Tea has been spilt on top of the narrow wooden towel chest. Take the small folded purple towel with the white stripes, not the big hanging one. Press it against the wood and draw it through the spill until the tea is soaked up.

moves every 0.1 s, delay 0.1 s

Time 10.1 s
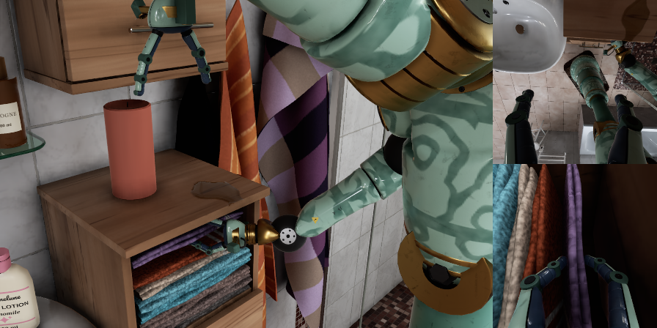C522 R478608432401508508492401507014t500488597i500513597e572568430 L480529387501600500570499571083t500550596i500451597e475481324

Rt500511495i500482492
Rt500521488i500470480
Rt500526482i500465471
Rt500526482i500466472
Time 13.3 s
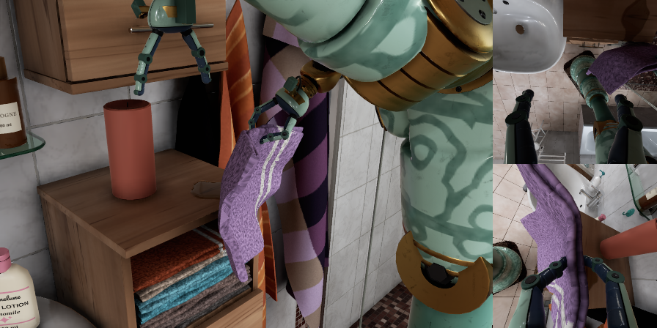C522 R507557424430565470430447548010t500489596i500511597e595532464 L480529387500600500570499571083t500550596i500451597e475481323

R500502501500500500500
hold
hold
hold
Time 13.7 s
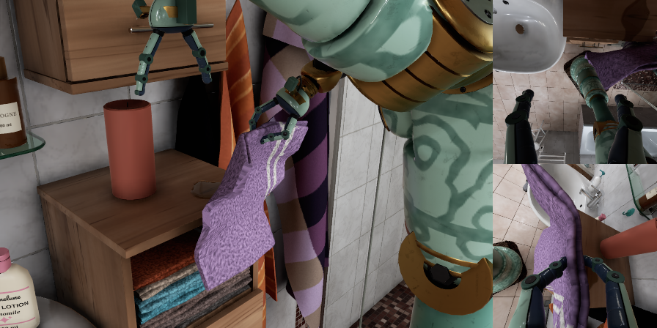C522 R507557425430565470430447548010t500489596i500511597e594532464 L480529387501600500570500571083t500550596i500451597e475481324

R498508511500495499500
R492515525499490498500
R485517532499488499500
R480517533499489499500
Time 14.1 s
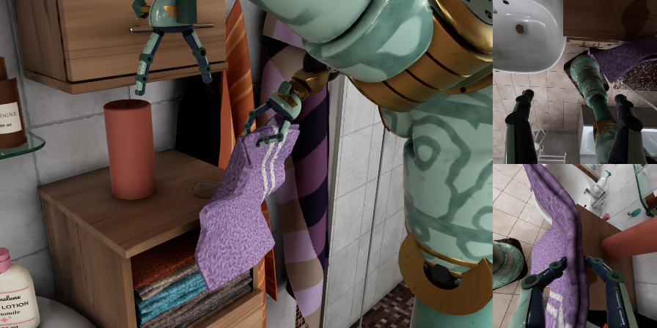C522 R503562433436566461424449540010t500489596i500511597e592531464 L480529387500600500570500571083t500550596i500451597e475481324

R474515530
R469512525500497500500
R466509520
R465507516501500501500
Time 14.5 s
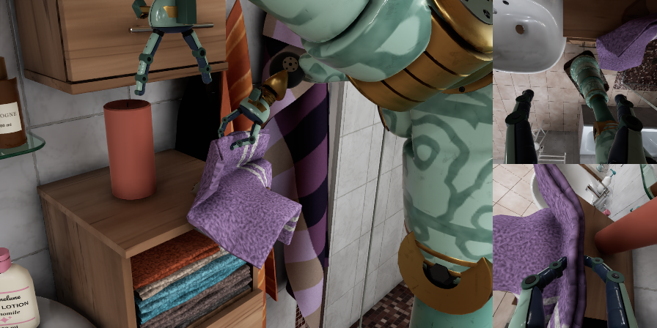C522 R490567445439566456421451536011t500489596i500511597e580534462 L480529387501600500570500571083t500550596i500451597e475481324

R465507514
R467509512
R475515508
R486520505
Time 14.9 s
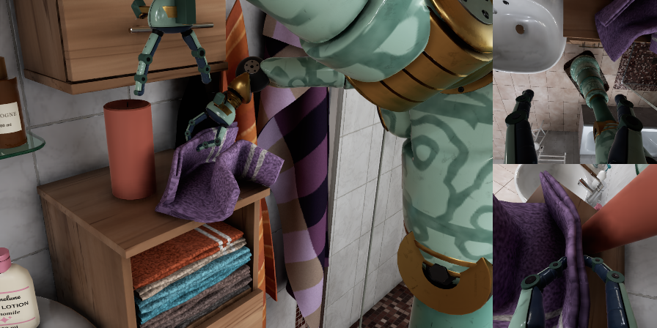C522 R475572450439566457421450536010t500490595i500511597e564536456 L480529387501600500570499571083t500550596i500451597e475481324

R499520501t500525484i500465470
R509519497
R515518495t500518489i500462469
R517515495t500517489e515502506
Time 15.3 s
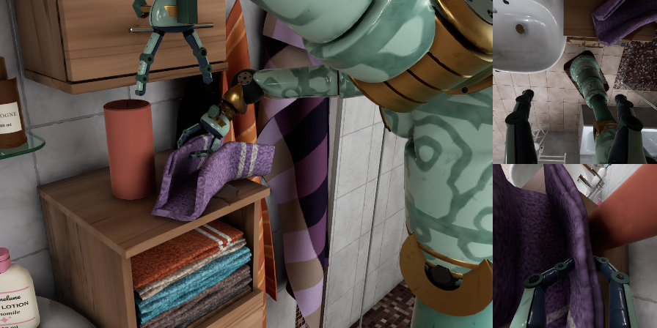C522 R477576449437565457422449536009t500498591i500518597e565539454 L481529386500600500570499571083t500550596i500451597e475481324

R518513493e517499508
R519511492
R520508490t500520485i500461472
R521505489t500522483i500463475
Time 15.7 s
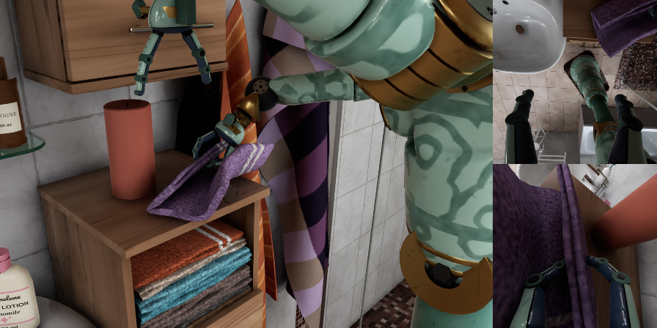C522 R484579447438566458422449535011t500493595i500515596e573540457 L479529387501600500570500571083t500550596i500451597e475481324

R523503488t500523481
R525503489
R524504490
R522504490
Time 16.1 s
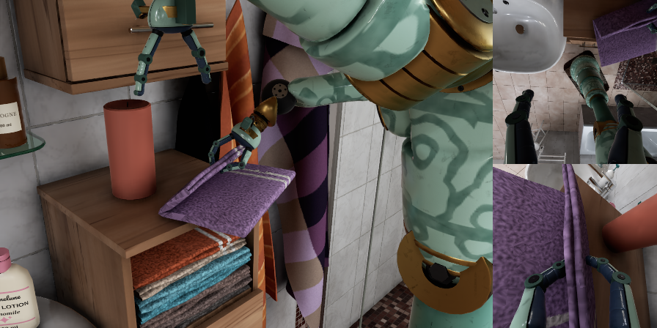C522 R492579443437565458422448535011t500493595i500515596e582540460 L480529387501600500570499571083t500550596i500451597e475481324

R522504490
R522504491
R523505490
R522505490
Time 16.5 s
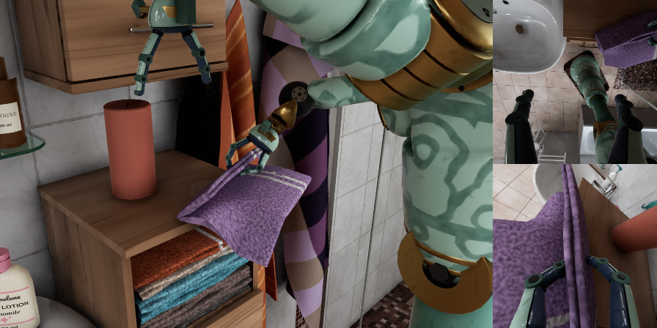C522 R500579439437565458422448535011t500493595i500516596e589539461 L480529387501600500570499571083t500550596i500451597e475481324

R515504493i500463476
hold
hold
Rt500524480i500463477
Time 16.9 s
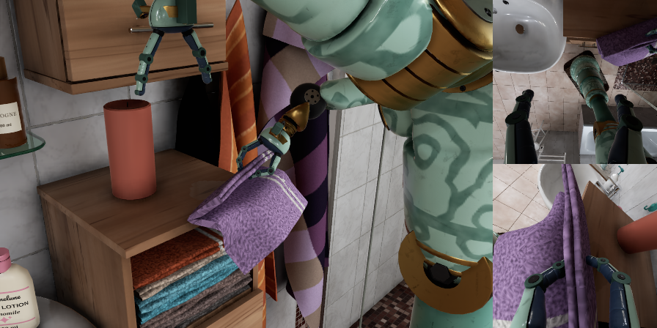C522 R503579438437565458422448535011t500493595i500516596e592539461 L480529387501600500570500571083t500550596i500451597e475481324

R504502499
R507491503500499500500
R510477508501498503500e510486506
R510467511502498506500e513481507
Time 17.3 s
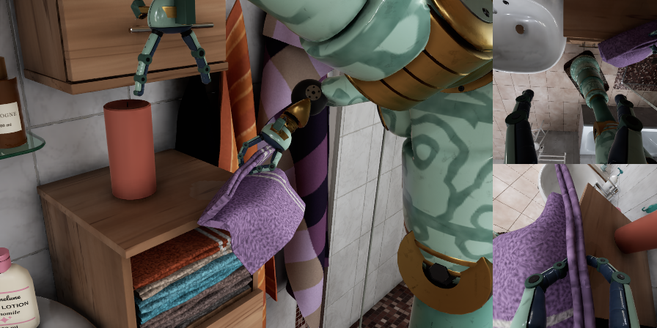C522 R504575440436564458423446534009t500496593i500517597e594537462 L480529387501600500570499571083t500550596i500451597e475481324

R508462512503498508500t500520483i500460472
R503459513504497509500t500517487i500458469
R498459513504497510500
R493460513504498511500
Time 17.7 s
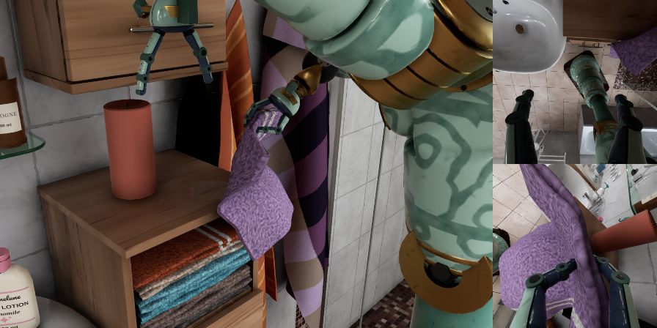C522 R505557446430558458430435528008t500498591i500518598e599530464 L480529387500600500570500571083t500550596i500451597e475481324

R489460512505498512500
R483464511505498512500
R478469510505499512500
R474475509504500511500
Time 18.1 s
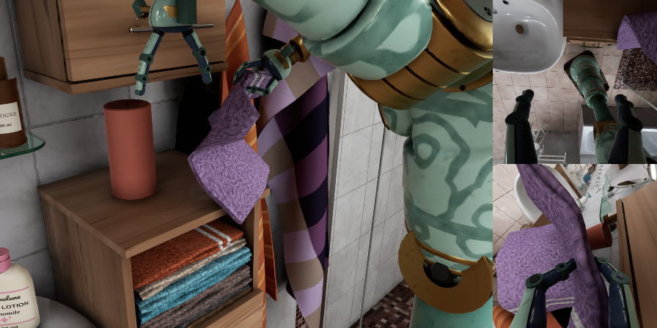C522 R498541451422548460442422521008t500498591i500518598e595528465 L480529387501600500570500571083t500550596i500451597e475481324

R475481507503501509500e476496501
R485490503502501506500e484495501
R496497500
hold
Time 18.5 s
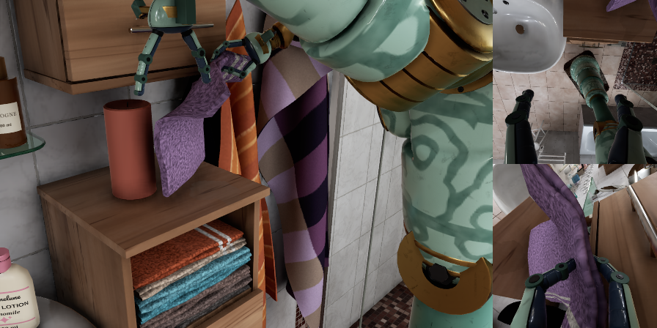C522 R490536453417542462449416519009t500498591i500517598e589527465 L480529387501600500570500571083t500550596i500451597e475481324

hold
R504517499501500502500
R508534497501500503500
R513541495502500505500 L502501499
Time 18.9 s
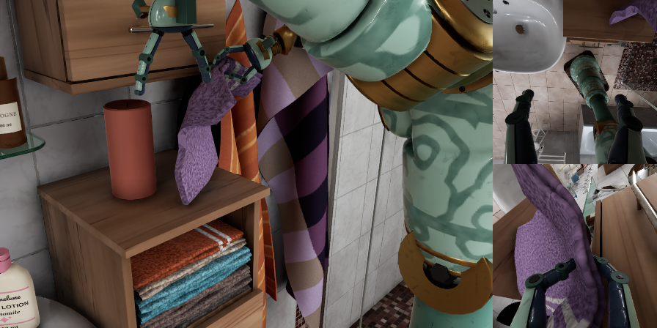C522 R492542453416540463451415518009t500497592i500517598e591531464 L480529387501600500570500571083t500550596i500451597e475481324

R518543492502500507500
R525540490503500508500
R529537489504500509500
R530537489504500509500
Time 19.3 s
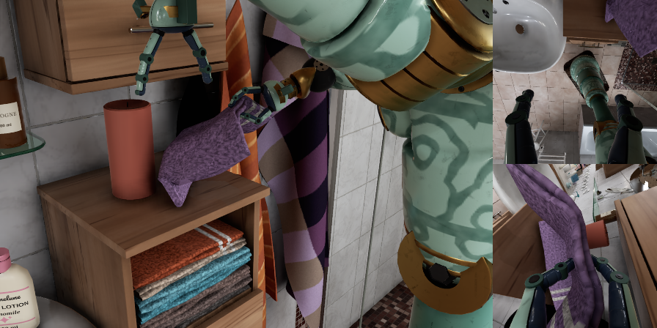C522 R501559450412532464461409514009t500497592i500517598e602542459 L480529387501600500570500571083t500550596i500451597e475481324

R530537489504499510500
R528536489504499511500
R526537489504500512500
R523536490505500512500
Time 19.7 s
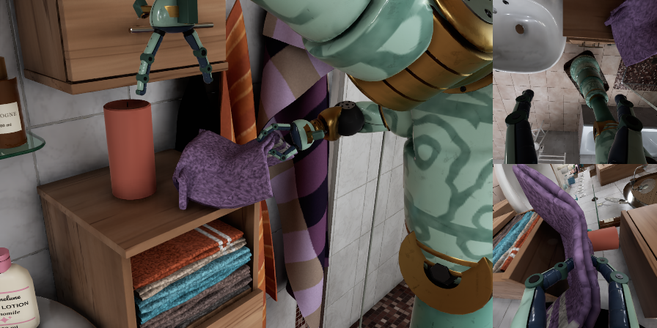C522 R513574445408519465477403510009t500496593i500517598e613556446 L480529387501600500570500571083t500550596i500451597e475481324

R520535492505500511500e508525468
R515533494505500510500e502520473
R511528495504500509500
R506517497
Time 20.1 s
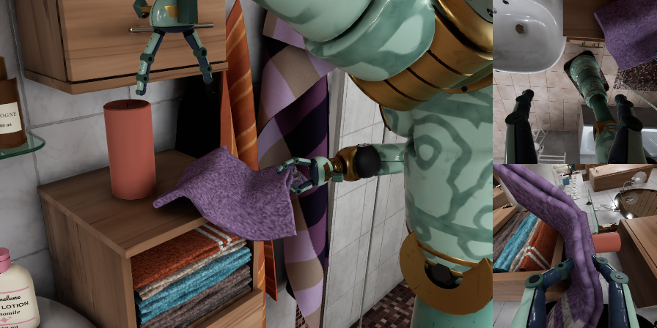C522 R520587443406506467492400504009t500496593i500517598e615566433 L480529387501600500570500571083t500550596i500451597e475481324

R503507498501500502500
Rt500520484i500461471
R501502500
hold
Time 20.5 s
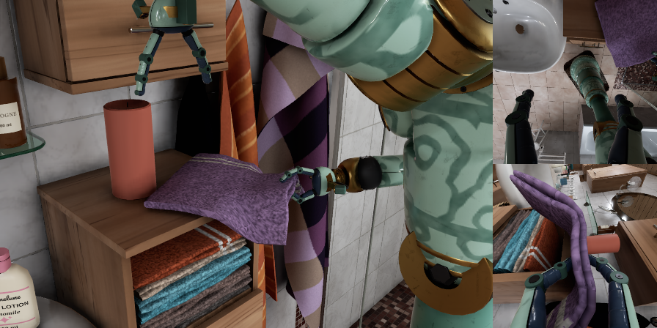C522 R520589442406505467494400503010t500495593i500516598e615567431 L480529387501600500570500571083t500550596i500451597e475481324

Rt500517488i500467481
R501502500t500506497i500487496
R501503500t500499500i500501500
R502504499t500497500i500503500
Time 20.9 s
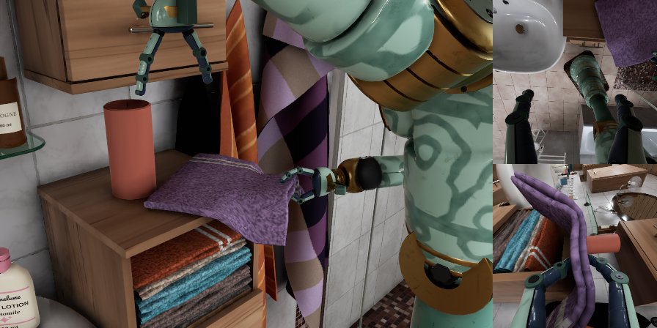C522 R520589442406505467494400503012t500494594i500517598e615567431 L480529387501600500570500571083t500550596i500451597e475481324

R504505498t500496500i500505500
R506506497t500481501i500514498
R509508497t500481502i500511499
R515509498i500506499
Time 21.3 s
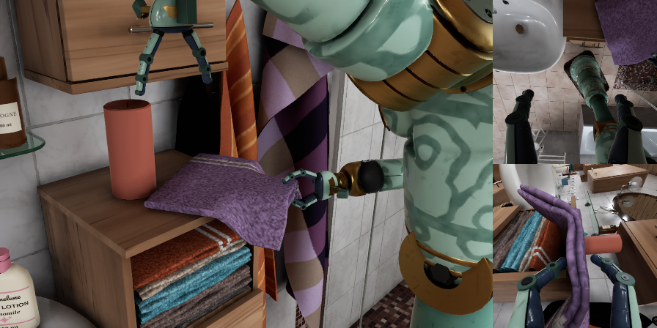C522 R522592442406505467494400503038t500479596i500527597e616567430 L480529387501600500570500571083t500550596i500451597e475481324

R520509500
R526507501
R530503504
R532496507t500499500
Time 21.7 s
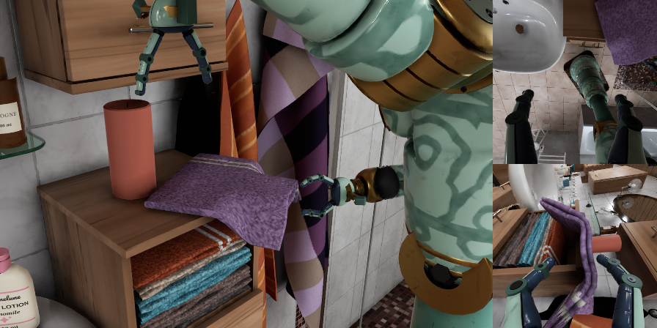C522 R533594442406505467494400503045t500473596i500528597e622566427 L480529387501600500570500571083t500550596i500451597e475481324

R530492508
R519494505500499500500e513492499
hold
hold
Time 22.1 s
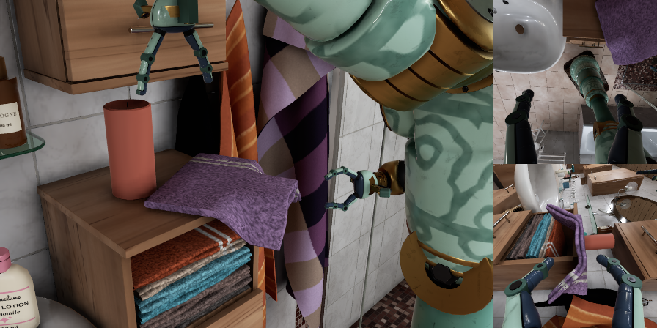C522 R541591445406505466493400503045t500472596i500528597e628563426 L480529387500600500570500571083t500550596i500451597e475481324

hold
hold
hold
hold
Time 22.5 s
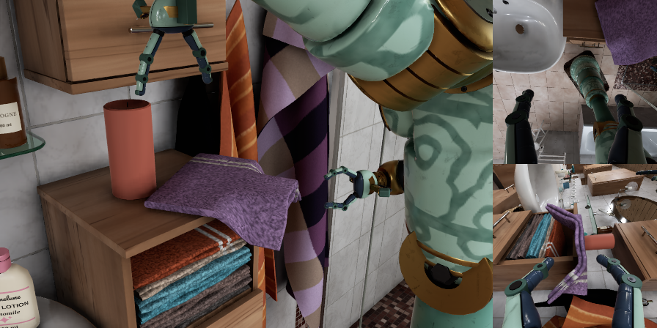C522 R541591445406505466493400503045t500472596i500528597e628563426 L480529387501600500570500571083t500550596i500451597e475481324

hold
hold
hold
hold
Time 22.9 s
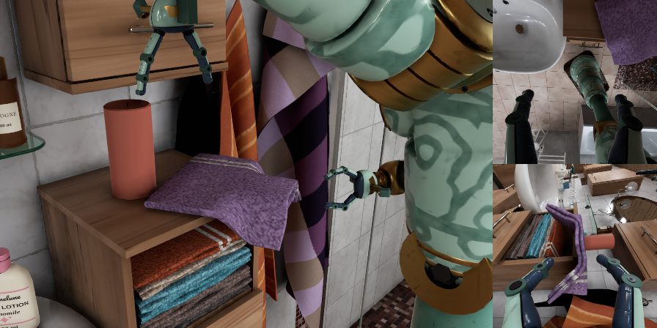C522 R541591445406505466493400503045t500472596i500528597e628563426 L480529387501600500570500571083t500550596i500451597e475481324

hold
hold
hold
hold
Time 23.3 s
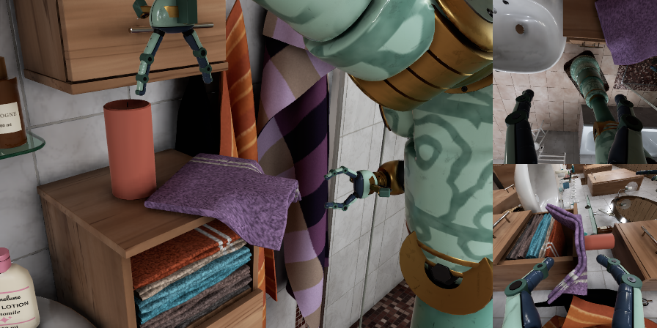C522 R541591445406505466493400503045t500472596i500528597e628563426 L480529387501600500570500571083t500550596i500451597e475481324

hold
hold
hold
hold
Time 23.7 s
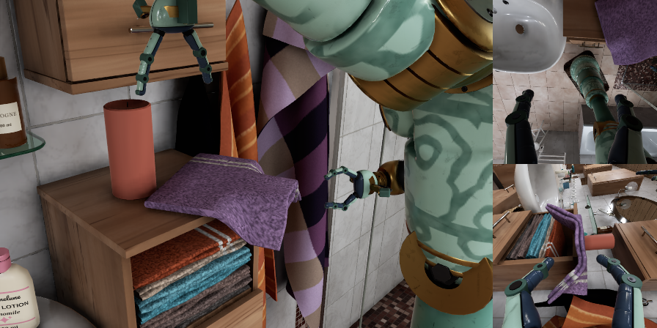C522 R541591445406505466493400503045t500472596i500528597e628563426 L480529387501600500570500571083t500550596i500451597e475481324

hold
hold
hold
hold
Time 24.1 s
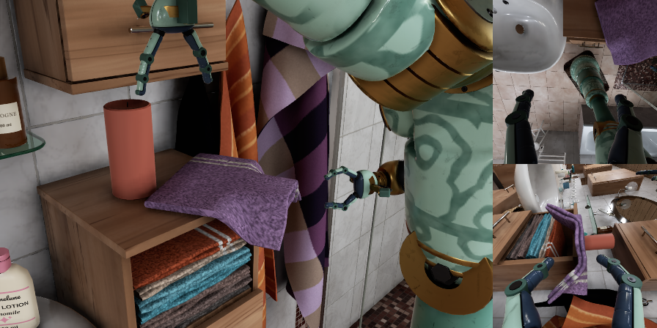C522 R541591445406505466493400503045t500472596i500528597e628563426 L480529387501600500570500571083t500550596i500451597e475481324

done
